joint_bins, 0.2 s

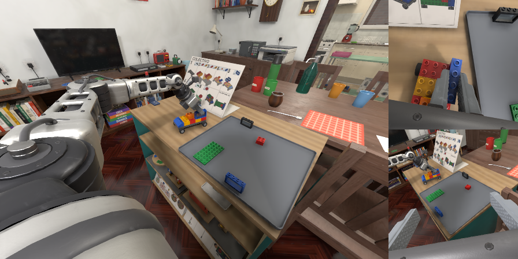R joints 66 67 -16 135 -73 66 13, 338 -136 381, 51 77 -38, 85 -53 4, 110. L joints 81 74 -86 72 -75 49 -24, 559 493 88, 59 -18 -79, -28 -96 1, 14. Torso joints 320. Base. Head 46 36. Camera 99 61 430, 56 58 -59, 72 -70 0

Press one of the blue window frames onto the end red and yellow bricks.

128 129 129 128 129 128 128 255 130 130 129 132 126 128 130 0 128 128 128 128 128 128
